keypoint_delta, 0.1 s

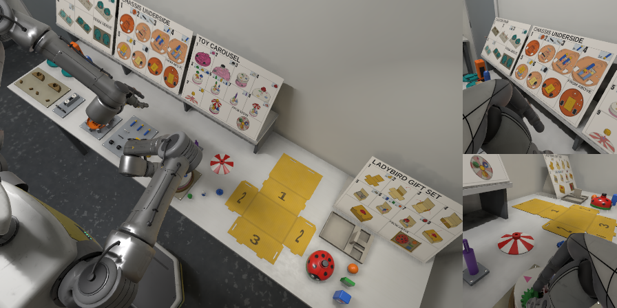R -198 1143 542, 17 87 46, 95 -3 -31, 3, tips 16 36 134, 17 63 136, 6 48 73, -11 45 65. L -303 873 702, 53 79 30, 49 0 -87, 16, tips 15 -28 134, 16 -73 136, 7 -47 80, -11 -44 71. Base. Camera 2015, 4 88 48, 100 -4 0

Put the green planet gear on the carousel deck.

R500504499504500499496500502t500507498i500496499m500500499r500500499 L500500500502500496498500504t500500500i500500500m500501500r500500500 B500500500
